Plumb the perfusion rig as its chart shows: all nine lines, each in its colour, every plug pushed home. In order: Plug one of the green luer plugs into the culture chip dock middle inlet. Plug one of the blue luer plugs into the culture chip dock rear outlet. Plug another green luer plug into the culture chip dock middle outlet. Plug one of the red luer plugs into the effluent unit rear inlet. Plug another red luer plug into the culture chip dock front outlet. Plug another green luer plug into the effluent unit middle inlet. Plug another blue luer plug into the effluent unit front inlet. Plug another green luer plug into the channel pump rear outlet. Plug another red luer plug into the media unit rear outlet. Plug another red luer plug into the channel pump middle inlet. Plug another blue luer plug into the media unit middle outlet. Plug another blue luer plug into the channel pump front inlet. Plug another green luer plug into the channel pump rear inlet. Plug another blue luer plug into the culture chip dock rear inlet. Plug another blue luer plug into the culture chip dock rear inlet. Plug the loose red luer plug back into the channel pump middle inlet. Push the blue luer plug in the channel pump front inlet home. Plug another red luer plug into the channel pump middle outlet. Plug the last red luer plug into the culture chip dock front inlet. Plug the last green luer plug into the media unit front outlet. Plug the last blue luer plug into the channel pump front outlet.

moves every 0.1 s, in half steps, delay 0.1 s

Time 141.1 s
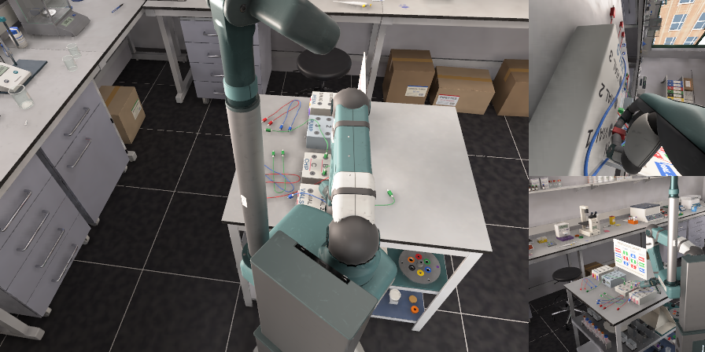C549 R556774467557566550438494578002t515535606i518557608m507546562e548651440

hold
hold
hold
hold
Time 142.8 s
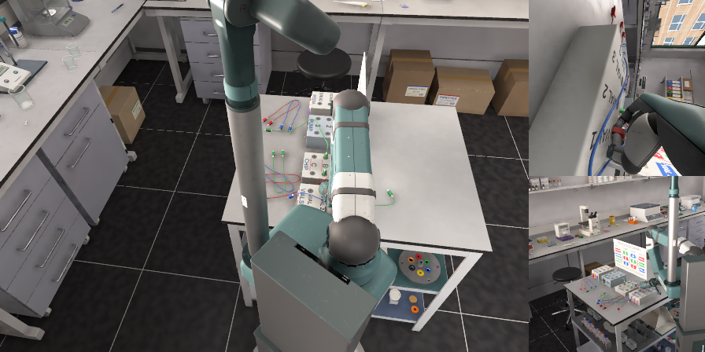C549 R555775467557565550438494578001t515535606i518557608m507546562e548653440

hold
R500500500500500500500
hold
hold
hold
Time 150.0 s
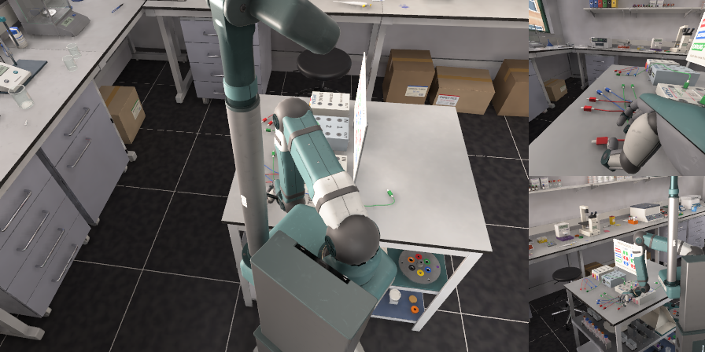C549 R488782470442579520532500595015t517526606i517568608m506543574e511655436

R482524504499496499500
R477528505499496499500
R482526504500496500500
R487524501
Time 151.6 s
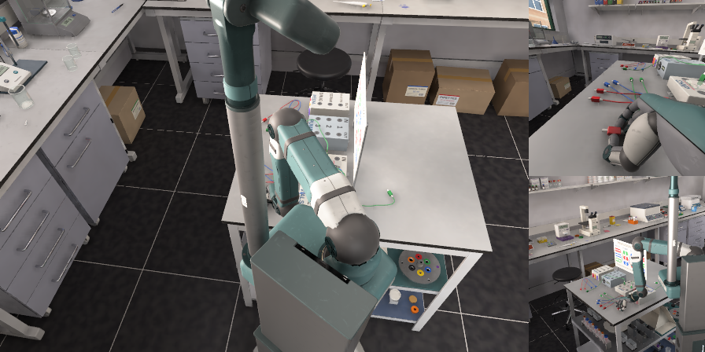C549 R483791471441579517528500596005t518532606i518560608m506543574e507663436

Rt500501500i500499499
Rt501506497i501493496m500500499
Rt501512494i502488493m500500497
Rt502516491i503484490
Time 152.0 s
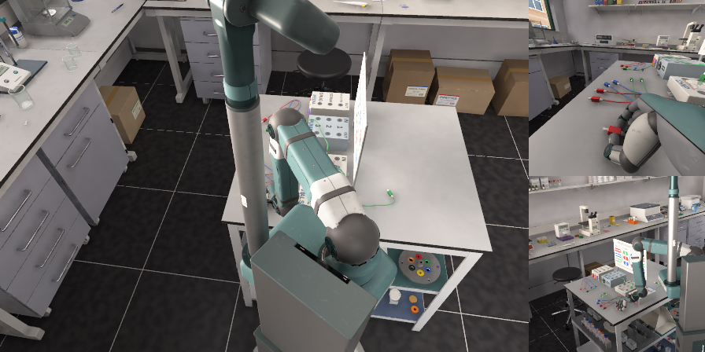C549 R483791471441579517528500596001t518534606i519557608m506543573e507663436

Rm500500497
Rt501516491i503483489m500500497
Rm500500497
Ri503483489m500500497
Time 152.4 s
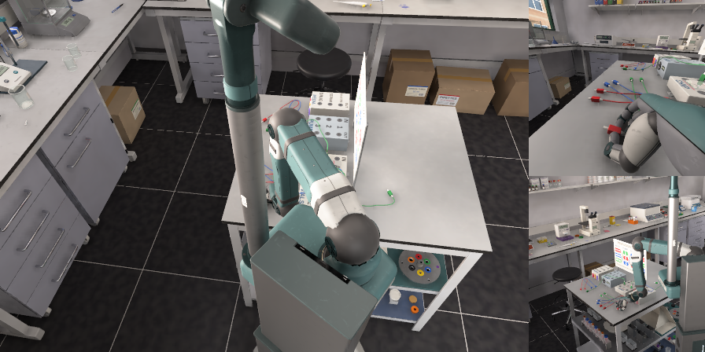C549 R483791471441579517528500596001t519535606i519557608m506544569e507663436

R500498500
R501490501501498499500m500500497
R501478501501496496500
R504462501504492490500m500500497
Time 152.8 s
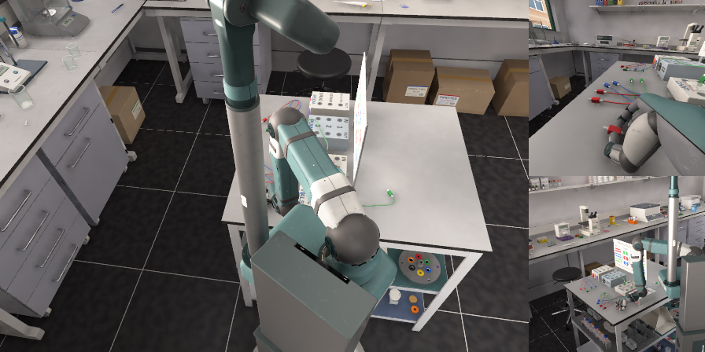C549 R483789472442579517528500596001t519535606i519557609m507544566e507662436

R508450503507488485500
R511446506512482478500
R514448509514480475500m500501499
R518450510514480472500
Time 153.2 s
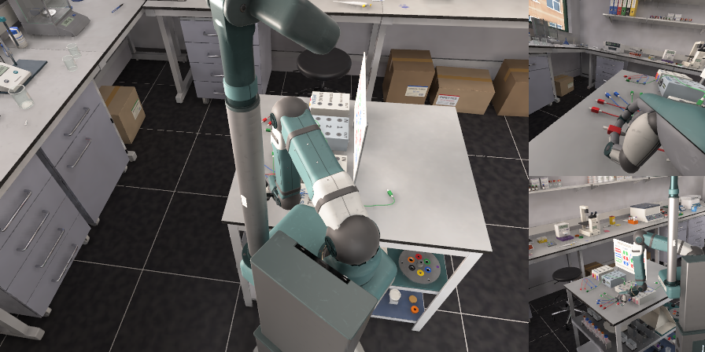C549 R485780473451585517517490598001t519535606i519557609m507544563e509653434

R524452513514480472500
R530456516515480469500
R532460516515482469500
R537464517513482470500
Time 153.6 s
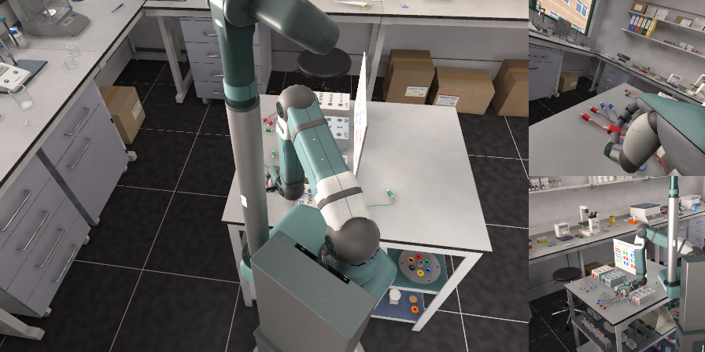C549 R491770476467592521500478598001t519535606i519557609m507545563e513642432

R539468520512484469500
R544472522513484468500
R545476520513484468500
R546480522513484468500
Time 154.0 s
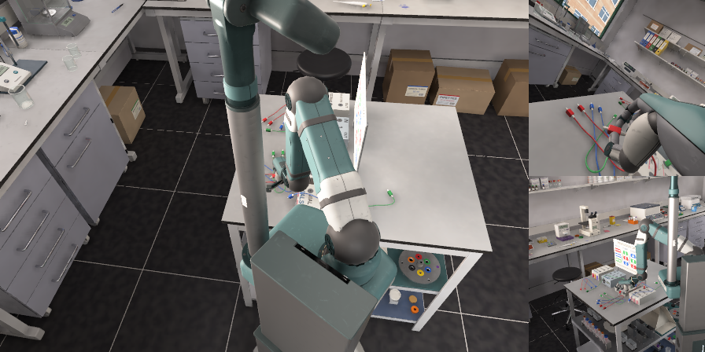C549 R500764480485595527482471594001t519535606i519557609m507545563e519635430

R548484523512486466500
R548488523512486466500
R549492522509486466500
R551496523509486466500
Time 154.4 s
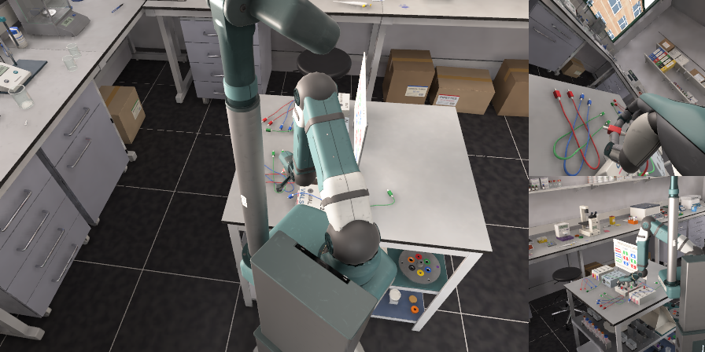C549 R510761485505594535465469588001t519535606i519557609m507545563e524633430

R551498523509486466500
R551502523510486465500
R551506523509486466500
R549512522508486465500
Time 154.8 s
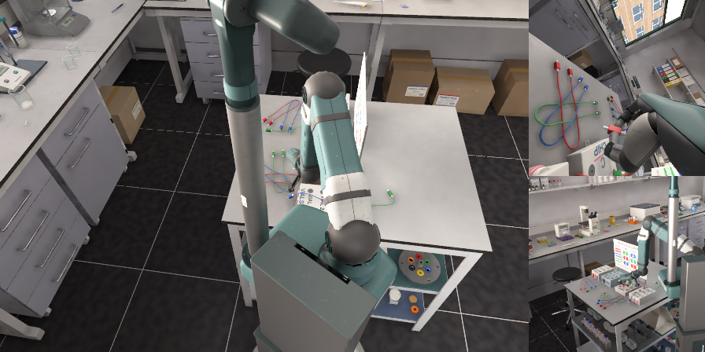C549 R521761490523588542449474582001t519535606i519557609m507545563e529633431

R549516522508486465500
R545522520508486465500
R542528517506486466500
R537534515506488469500
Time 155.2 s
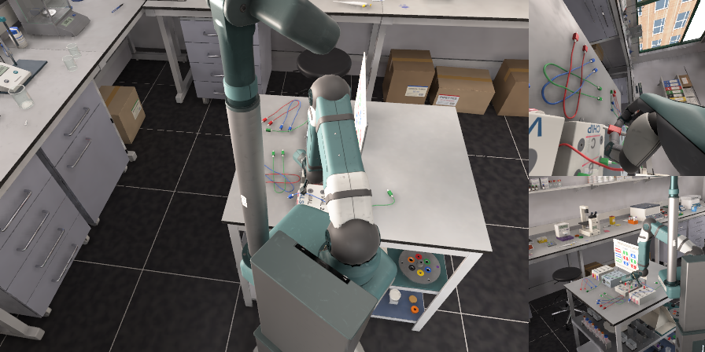C549 R531764495539577550435485575001t519535606i519557609m507545563e533638434

R528538512505490473500
R518532507502492482500
R510522504502496490500
R504512499
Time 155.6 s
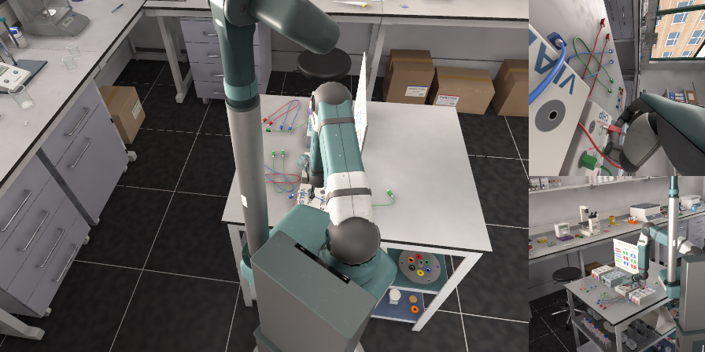C549 R537771498548569555428494569001t519535606i519557609m507545563e535645438

hold
R500500500
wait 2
R501506501501502501500
R501512504503502503500
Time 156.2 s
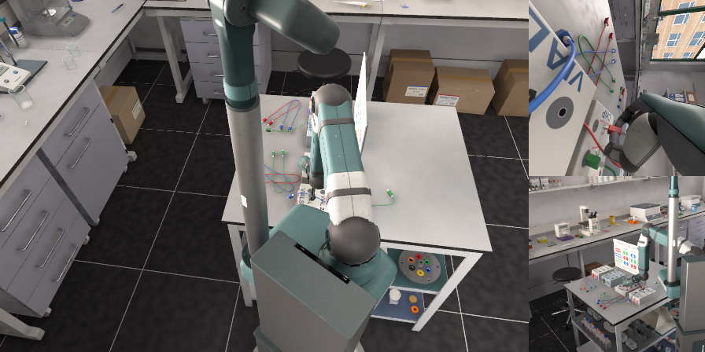C549 R537772498548568555428495569001t519535606i519557609m507545563e535647439

R503516506504504504500
R503516506504504504500
R503514503
R500510500
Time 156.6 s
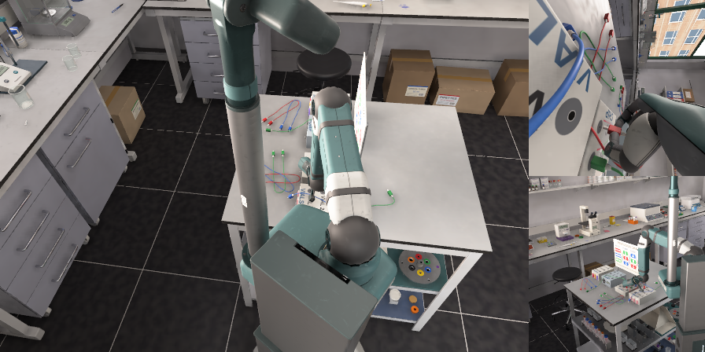C549 R537775499547568556430491570001t519535606i519557609m507545563e536651440

hold
R499504499
hold
R500506500
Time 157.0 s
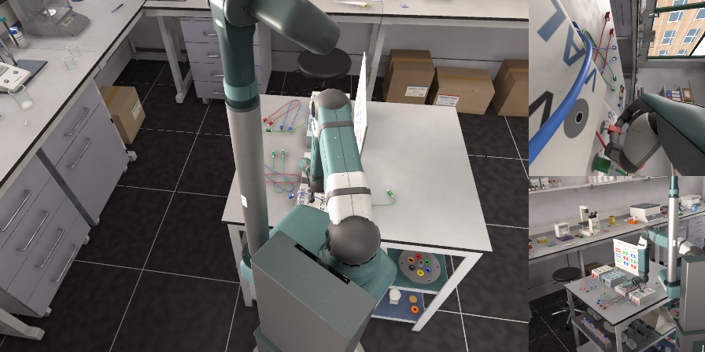C549 R537776499547568556430490571001t518535606i519557609m507545563e536652440

R500506497500500500500
R500506494
R499506493
R499508490
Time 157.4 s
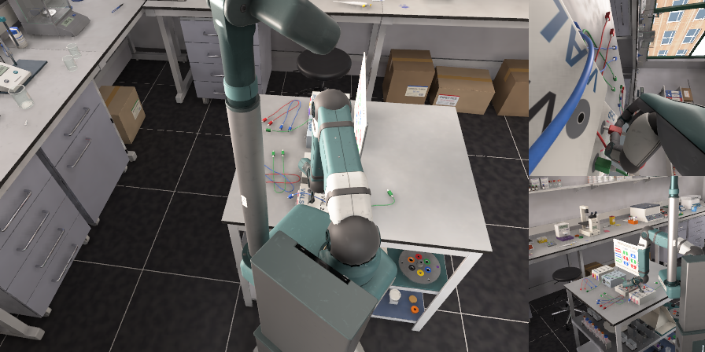C549 R537776499547568556430490571001t518535606i519557609m507545563e536653440

R495508486501496496500
R490508481503494494500
R492510483503496497500
hold
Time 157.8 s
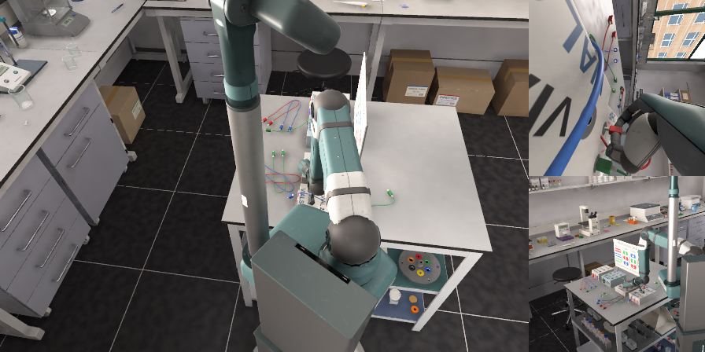C549 R536776497547566559428490569000t516536605i518557609m507545563e535654441

Rt503516491i504481487
hold
hold
R503504497499500499500
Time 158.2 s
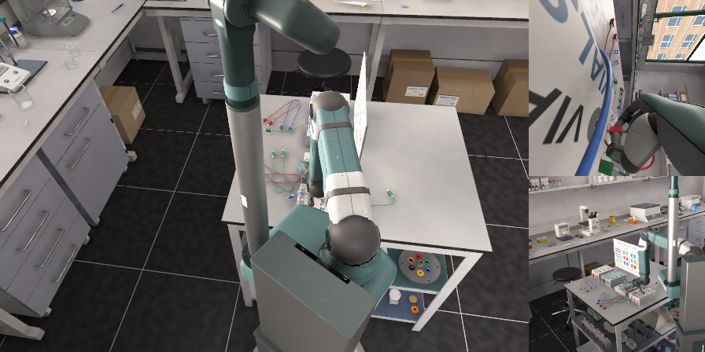C549 R536777497547565559428489569000t516536605i518557609m507545563e535654441

R506502500
hold
hold
R501508496
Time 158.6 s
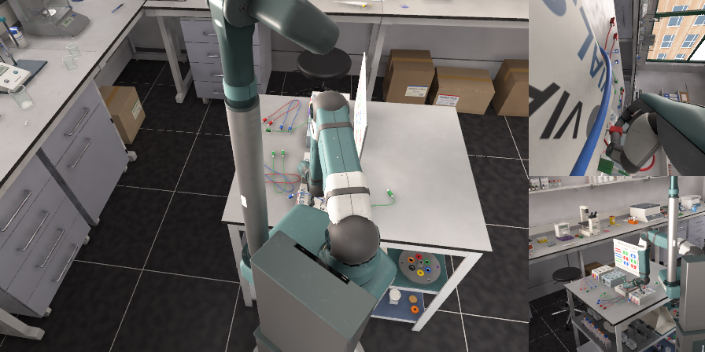C549 R536777497547565559428490569000t517536605i518557609m507545563e535654441

R500514494
R500518492
R502520490
R503518492
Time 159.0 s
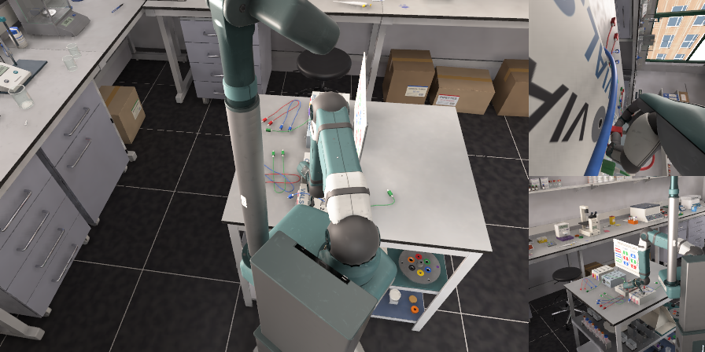C549 R536777497547565559428489569000t516536605i518558610m507545563e535655441

R503518492
hold
hold
R500504492
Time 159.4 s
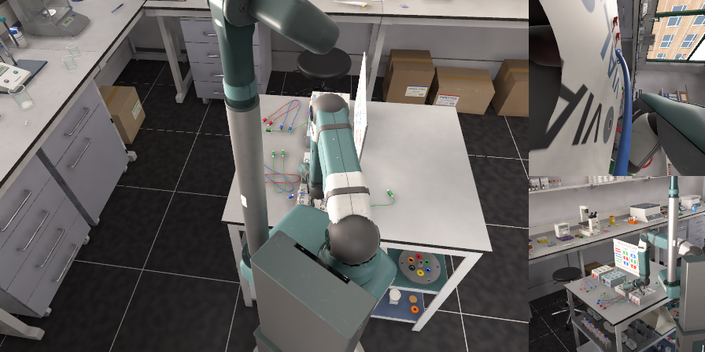C549 R537779497547565559428489569000t516537605i518558610m507545563e535657441

R499500493
R499498493
hold
hold
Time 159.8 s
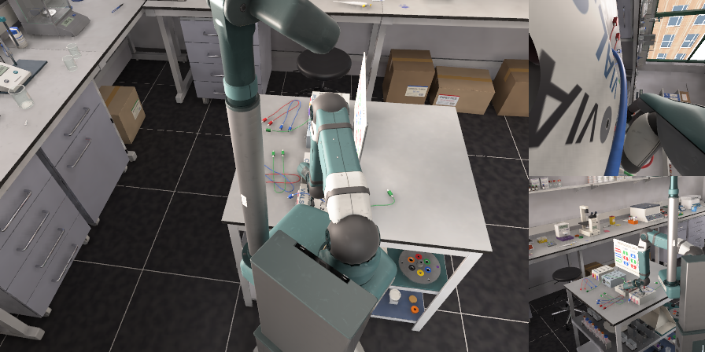C549 R536779497547566559428490569000t516536605i518558610m507545563e535656441

R500504494
R500506494i504481487
Rt503511494i503486490m500500503
Rt502501499i501497495m500498507
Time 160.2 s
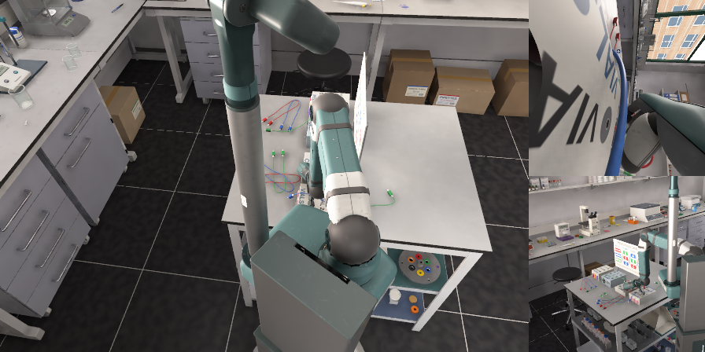C549 R536779497547565559428490569000t516536605i518558610m507545563e535656441

R500506494t502494501i500506497m500500508
Rt502493502i500507499m500501508
Rt501492502i499506499m500500504
Rt500494501i499503500m499500504
